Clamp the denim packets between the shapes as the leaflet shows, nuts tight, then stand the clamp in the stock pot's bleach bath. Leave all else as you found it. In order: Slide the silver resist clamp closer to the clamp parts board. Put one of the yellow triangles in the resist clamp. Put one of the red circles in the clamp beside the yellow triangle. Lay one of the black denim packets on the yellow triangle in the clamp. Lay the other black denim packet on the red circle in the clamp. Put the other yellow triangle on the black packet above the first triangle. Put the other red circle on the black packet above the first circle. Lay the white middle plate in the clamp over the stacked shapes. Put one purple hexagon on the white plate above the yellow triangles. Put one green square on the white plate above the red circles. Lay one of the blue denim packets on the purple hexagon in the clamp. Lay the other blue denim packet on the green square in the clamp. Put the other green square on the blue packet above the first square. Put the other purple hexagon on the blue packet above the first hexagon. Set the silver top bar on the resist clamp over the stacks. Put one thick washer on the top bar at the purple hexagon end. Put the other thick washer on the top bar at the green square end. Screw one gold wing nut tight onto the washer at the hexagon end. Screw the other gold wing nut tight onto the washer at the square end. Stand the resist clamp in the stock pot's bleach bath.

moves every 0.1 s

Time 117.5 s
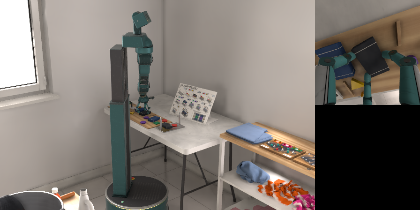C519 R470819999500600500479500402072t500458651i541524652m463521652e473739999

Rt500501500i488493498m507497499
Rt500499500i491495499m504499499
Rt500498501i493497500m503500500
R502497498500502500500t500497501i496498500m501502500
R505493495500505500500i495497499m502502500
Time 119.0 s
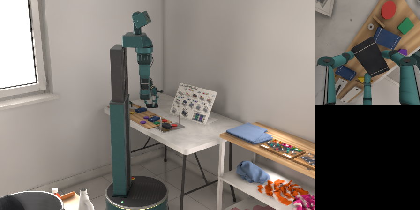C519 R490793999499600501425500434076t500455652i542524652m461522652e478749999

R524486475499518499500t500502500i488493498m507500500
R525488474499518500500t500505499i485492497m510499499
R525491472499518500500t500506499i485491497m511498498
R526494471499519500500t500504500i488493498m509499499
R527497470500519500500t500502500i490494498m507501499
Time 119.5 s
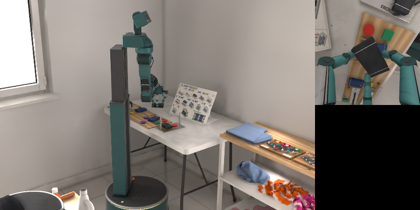C519 R504788999499600501407500463074t500456652i542524652m462522652e480751999

R528499471500518499500t501500500i492495499m505502499
R527500470499518499500t500499500i493496499m504502500
R527500470499518500500i494496499m503502500
R528500470499518500500t500501500i491495499m505501500
R528500470499518500500t500503500i488493498m508500499
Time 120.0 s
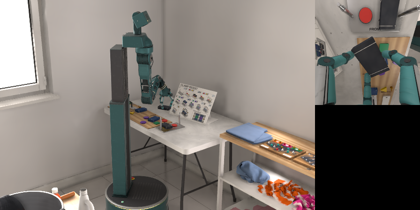C519 R519788999500600500400500497076t500455652i542524652m461522652e483753999

R528500470500519499500t500504499i487492497m509499498
R527500470500518499500i489493498m508500499
R525502471499518500500t500502499i491494498m506501499
R524505474499518500500t501500500i492495499m505502500
R520508480499516499500i492495499m504502500
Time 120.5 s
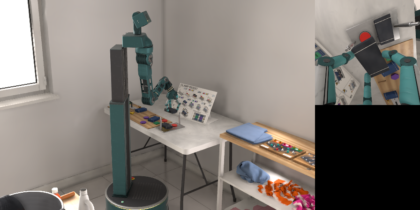C519 R533790999500600500405500530075t500455652i542524652m461522652e484753999

R514509485500514499500t500501500m505501499
R510511489500510500500t500503500i487492498m507500499
R508513490i486492498m508500499
R507520492499501500500i488492498m508500499
R507529493i490494498m507501499
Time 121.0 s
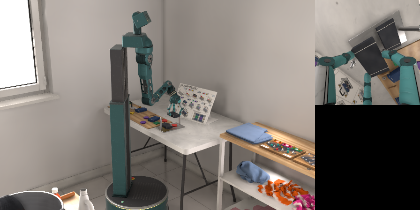C519 R538799999500600500409500541075t500455652i542524652m462522652e485753999

R505531494t500501500i491495499m506501500
R502526497i492495499m505502500
R500516500i493495499m504502500
R500507500t501500500m504502500
Rm504502500
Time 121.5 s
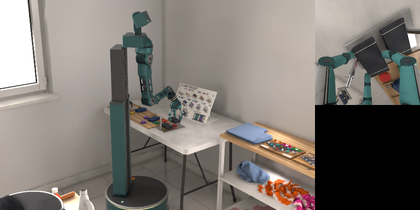C519 R539808999500600500409500541076t500455652i542524652m461522652e484754999

Rm504502500
R500499500i491494498m505501499
Rt500502499i490493498m506501499
R500501500i490494498m506501499
R501508500500501500500i491494499m506501500
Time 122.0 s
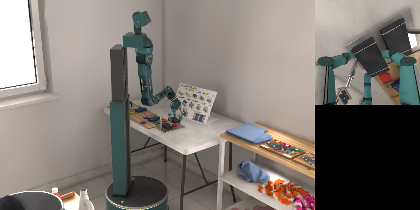C519 R540809999500600500409500541075t500455652i542524652m461522652e484754999

R502515500501502499500i490494498m506501499
R501517500t500503500i488492498m507501499
R500515499500500500500i488492498m508501499
R500509500i489493498m508501499
Rt500502500i490493498m507501499
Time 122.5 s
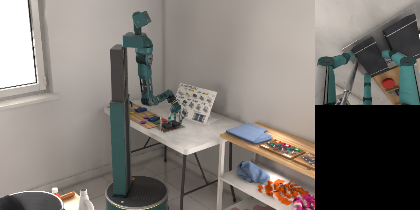C519 R540816999500600500410500543075t500456652i542524652m462522652e484754999

R500500500i491494499m506502500
Rt500501500i492494499m505502500
Ri494496499m504501500
Rt500501500i498498500m502500500
Rt500499500i501500500m500500499
Rm499501500
Rt500497500i501501500m498501500
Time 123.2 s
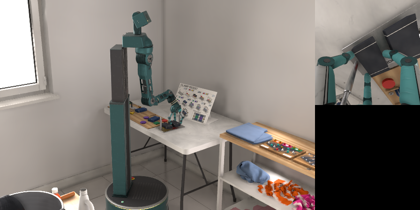C519 R540816999500600500410500543077t500455652i544525652m461523652e484754999

Rt500497500i501501500m497502500
Rt500493500i505503500m493504500
Rt500493500
Ri503502500
Ri499500500
R500499500
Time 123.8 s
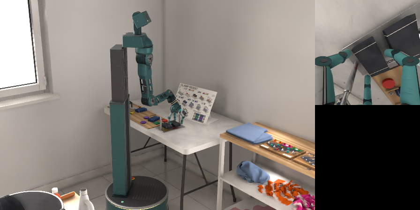C519 R540816999500600500410500543091t500446652i548528652m454527652e484754999

R500492500
R500484500
R500481500
R500483500
R500490500
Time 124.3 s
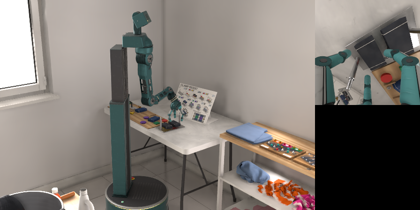C519 R540809999500600500410500543091t500446652i547527652m454527652e484754999

hold
hold
hold
B496500503
B489500507
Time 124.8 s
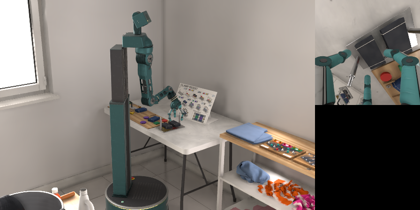C519 R540808999500600500409500542091t500446652i547527652m454527652e483754999

B480500513
B472500518
B465499523
B458499527
B451499530
